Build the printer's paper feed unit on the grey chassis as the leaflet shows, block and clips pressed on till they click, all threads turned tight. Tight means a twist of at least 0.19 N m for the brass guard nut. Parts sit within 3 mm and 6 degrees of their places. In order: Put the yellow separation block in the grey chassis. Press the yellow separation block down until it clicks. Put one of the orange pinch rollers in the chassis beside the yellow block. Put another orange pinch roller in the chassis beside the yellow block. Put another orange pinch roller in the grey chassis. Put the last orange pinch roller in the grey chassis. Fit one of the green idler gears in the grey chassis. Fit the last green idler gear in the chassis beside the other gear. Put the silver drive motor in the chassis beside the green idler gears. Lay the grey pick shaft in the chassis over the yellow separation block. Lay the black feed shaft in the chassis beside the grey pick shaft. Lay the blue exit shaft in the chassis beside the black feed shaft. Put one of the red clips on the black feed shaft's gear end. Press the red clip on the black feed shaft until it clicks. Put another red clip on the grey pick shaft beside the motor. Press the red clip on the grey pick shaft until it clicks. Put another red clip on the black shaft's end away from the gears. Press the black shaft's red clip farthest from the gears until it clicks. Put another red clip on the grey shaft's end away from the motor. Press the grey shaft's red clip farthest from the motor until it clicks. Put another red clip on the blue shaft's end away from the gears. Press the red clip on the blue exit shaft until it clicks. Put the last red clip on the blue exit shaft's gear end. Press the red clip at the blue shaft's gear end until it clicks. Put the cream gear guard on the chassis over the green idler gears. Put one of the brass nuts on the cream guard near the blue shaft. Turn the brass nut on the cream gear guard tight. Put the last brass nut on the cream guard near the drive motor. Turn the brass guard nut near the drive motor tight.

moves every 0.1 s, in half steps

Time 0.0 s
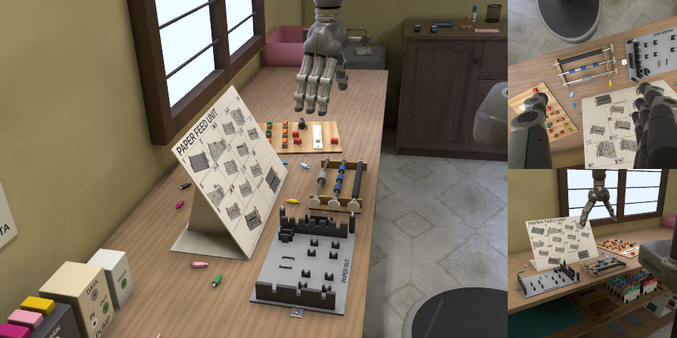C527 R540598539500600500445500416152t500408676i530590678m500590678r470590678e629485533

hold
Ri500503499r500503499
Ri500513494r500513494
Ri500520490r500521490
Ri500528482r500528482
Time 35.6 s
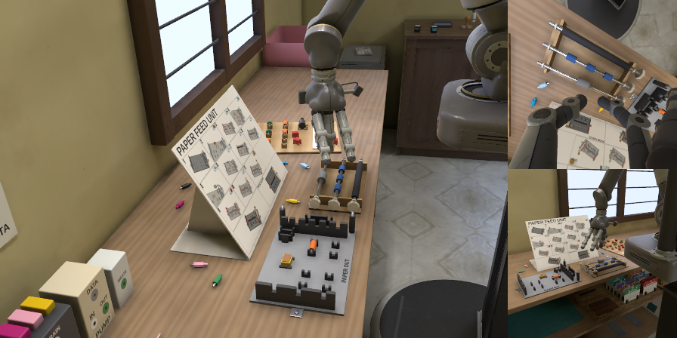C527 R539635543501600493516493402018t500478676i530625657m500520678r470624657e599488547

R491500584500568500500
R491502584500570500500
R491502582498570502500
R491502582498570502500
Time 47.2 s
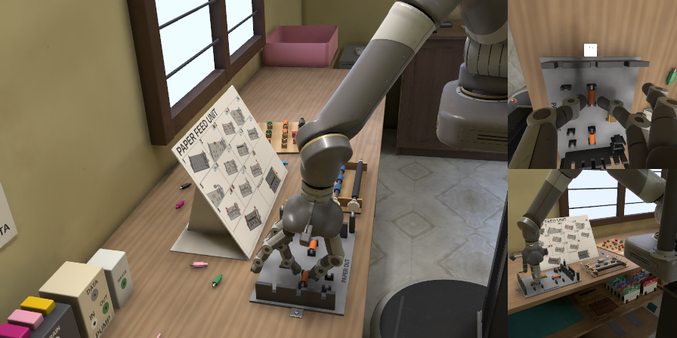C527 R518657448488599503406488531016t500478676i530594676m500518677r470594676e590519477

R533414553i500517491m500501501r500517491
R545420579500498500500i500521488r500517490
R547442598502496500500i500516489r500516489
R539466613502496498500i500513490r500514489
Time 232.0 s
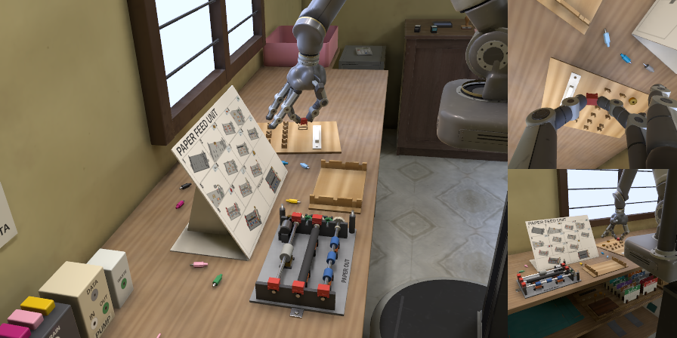C527 R532638600492599513403496476017t500478675i530606671m500518678r470599675e594493562

R562496391498512498500
R562496391498512498500
R562496391500512498500
R558498391500512498500
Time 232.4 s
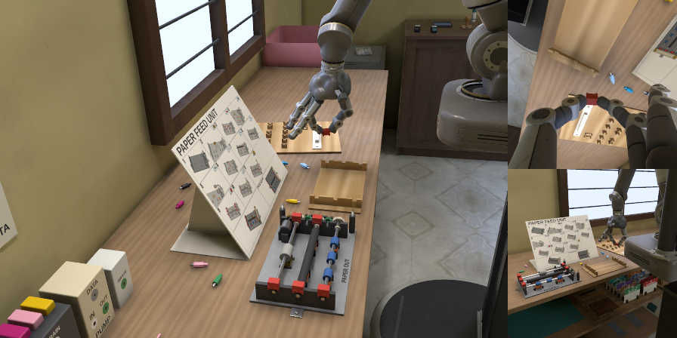C527 R547637576494599514401496485017t500478675i530606671m500518678r470599675e603486548

R553498386498512498500
R541500383498514498500
R522502380498516498500
R504504375498516498500
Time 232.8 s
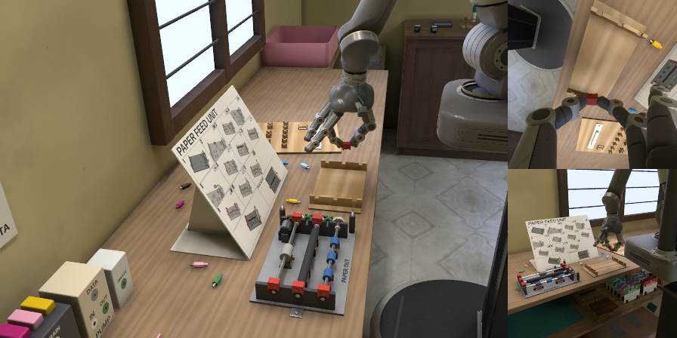C527 R556637550496599514400497496017t500478675i530606671m500518678r470599675e609484538

R494506373498516500500
R492506375498516500500
R492506375498516500500
R490506374498518500500
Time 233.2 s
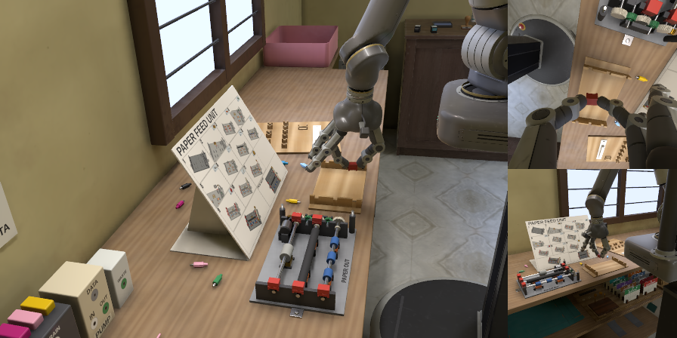C527 R554638521498599515400497508017t500478675i530606671m500518678r470599675e605486527

R486508376498518500500
R477510378498516500500
R453516390496514499500e456536441
R435524407498512500500
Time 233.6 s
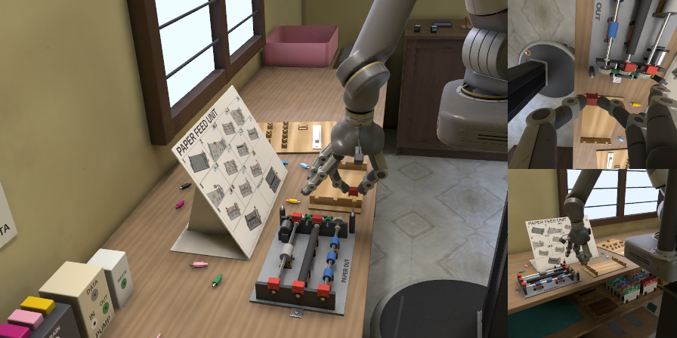C527 R548640494500599515402497521017t500478675i530606671m500518678r470599675e597492514

R444532437498508500500
R463532467
R483518491498502502500
hold
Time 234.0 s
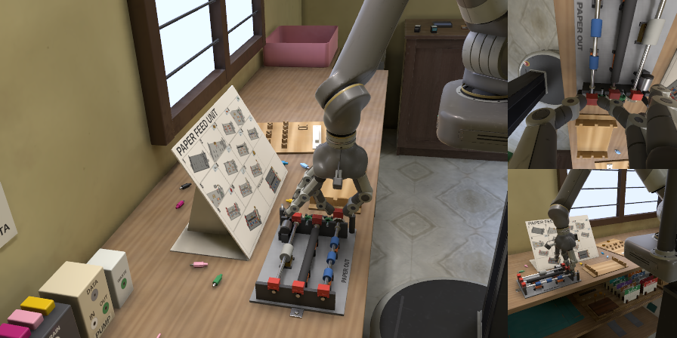C527 R540646485502599514403498525017t500478675i530606671m500518678r470599675e589499507

R500498502
hold
R500502502
R500506502
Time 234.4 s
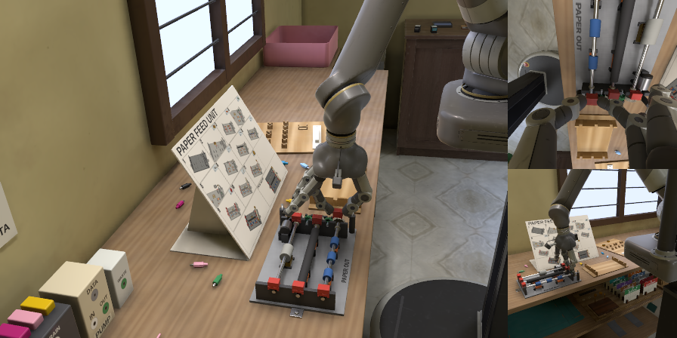C527 R539646485501599514403498526017t500478675i530606671m500518678r470599675e589499507

R500510502
R500514500498498500500
R500518500
R502514502
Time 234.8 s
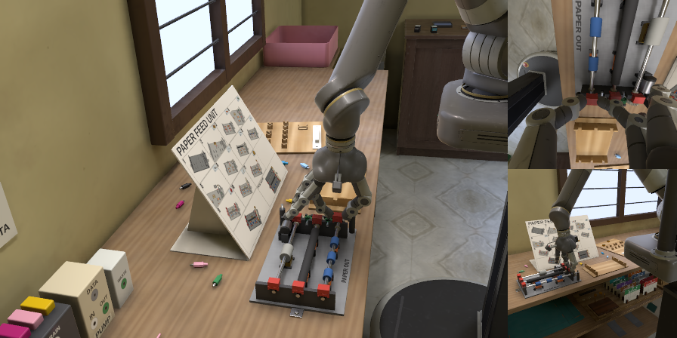C527 R539650485501599513403498525017t500478675i530606671m500518678r470599675e587501507

R500510500
hold
hold
hold
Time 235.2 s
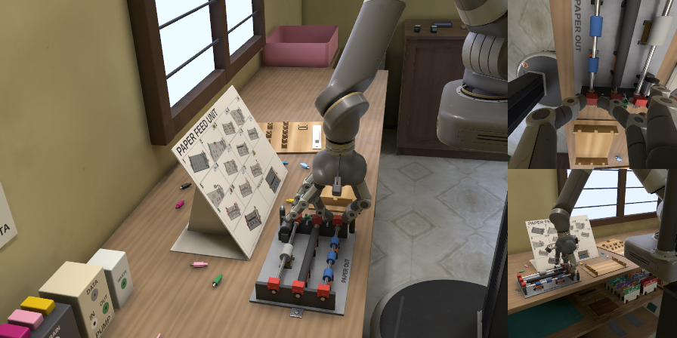C527 R539651485501599513403498525017t500478675i530606671m500518678r470599675e586501506

Rt500507498i500501499m500490497
Rt500502499m500497499
Rt500499500i500501500m500501500
Rt500498500m500502500
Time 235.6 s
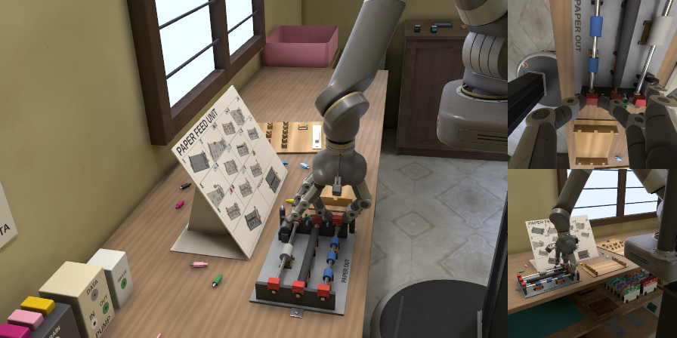C527 R539651485501599513403498525019t500477675i530604673m500519678r470599675e586501506

Rt500497500i500503498m500502500
Rt500498500
Ri500499501
Ri500507496m500502500r500510494
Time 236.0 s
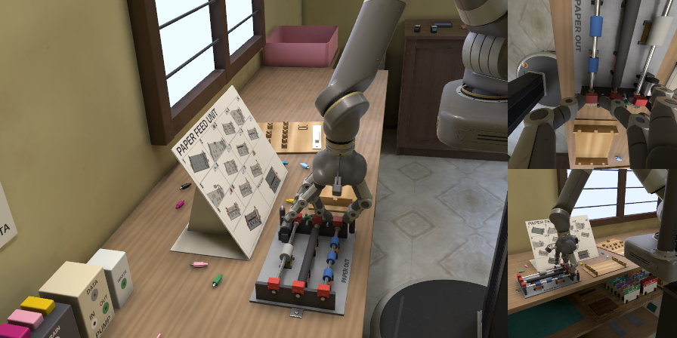C527 R539651485501599513403498525023t500475675i530607671m500521678r470599675e586501506

Ri500511492r500515491
Ri500512491r500515490
Ri500508494m500501500r500514490
R502496500i500505496r500511491
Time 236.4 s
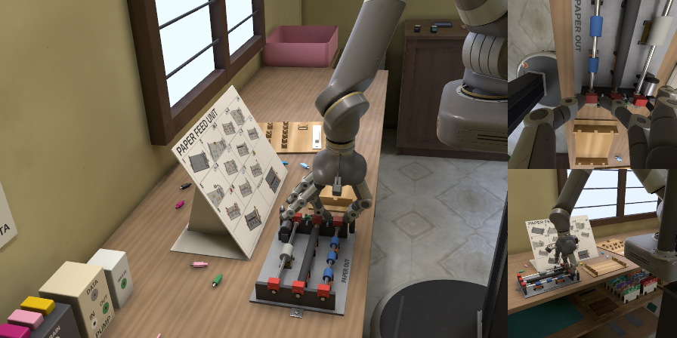C527 R539651485501599513403498525025t500475675i530616664m500523678r470614666e586501506

R502480500i500505496r500510492
R498464502500500502500i500505496
R480472511490500512500i500505496r500504497
R464492518480498523500i500505496
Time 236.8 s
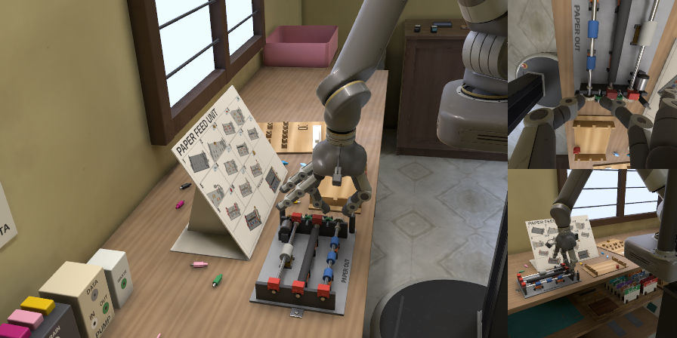C527 R538646486497599510403495525025t500475675i530621661m500523678r470624657e590498510

R473510515483498517500i500504496
R491518504
R498522498i500503497
R500522498i500505496
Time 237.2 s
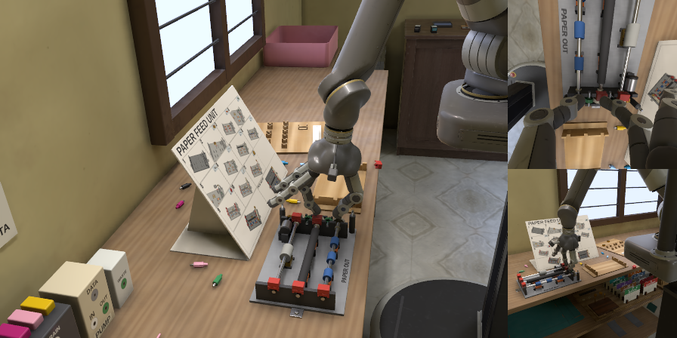C527 R534649487490599502404489524025t500475675i530621660m500523678r470624658e589498512

R500522502i500503497
R502524500i500503497
R504524501m500502502
Rm500503504
